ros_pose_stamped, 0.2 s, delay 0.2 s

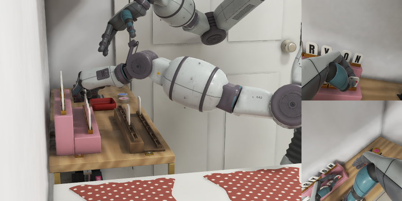R 676 -154 261, 20 73 -65, 70 -57 -43, 119, tips 21 -14 152, 30 130 154, 6 130 155. L 792 -19 112, 27 -71 -65, -96 -27 -11, 1, tips 21 -48 153, 30 -68 154, 6 -71 154. Base. Camera 791 1537 482, -13 -96 -25, -99 14 -1
right_pose: {position: {x: 0.6760, y: -0.1538, z: 0.2611}, orientation: {x: -0.853, y: -0.313, z: -0.241, w: 0.340}}
right_gripper: {position: 0.1190}
right_thumb: {thumb_x: 0.0213, thumb_y: -0.0136, thumb_z: 0.1519}
right_index: {index_x: 0.0299, index_y: 0.1296, index_z: 0.1536}
right_middle: {middle_x: 0.0057, middle_y: 0.1303, middle_z: 0.1545}
left_pose: {position: {x: 0.7921, y: -0.0186, z: 0.1119}, orientation: {x: 0.710, y: -0.564, z: 0.362, w: 0.213}}
left_gripper: {position: 0.0007}
left_thumb: {thumb_x: 0.0210, thumb_y: -0.0480, thumb_z: 0.1530}
left_index: {index_x: 0.0295, index_y: -0.0676, index_z: 0.1543}
left_middle: {middle_x: 0.0055, middle_y: -0.0705, middle_z: 0.1542}
base: {forward: 0.0000, left: 0.0000, turn_left: 0.000}

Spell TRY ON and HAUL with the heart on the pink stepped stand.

right_pose: {position: {x: 0.6760, y: -0.1542, z: 0.2612}, orientation: {x: -0.853, y: -0.313, z: -0.241, w: 0.341}}
right_thumb: {thumb_x: 0.0212, thumb_y: -0.0135, thumb_z: 0.1519}
right_index: {index_x: 0.0300, index_y: 0.1295, index_z: 0.1536}
left_pose: {position: {x: 0.7915, y: -0.0193, z: 0.1088}, orientation: {x: 0.737, y: -0.532, z: 0.366, w: 0.200}}
left_gripper: {position: 0.0000}
left_thumb: {thumb_x: 0.0227, thumb_y: -0.0616, thumb_z: 0.1483}
left_index: {index_x: 0.0299, index_y: -0.0594, index_z: 0.1513}
left_middle: {middle_x: 0.0056, middle_y: -0.0660, middle_z: 0.1525}
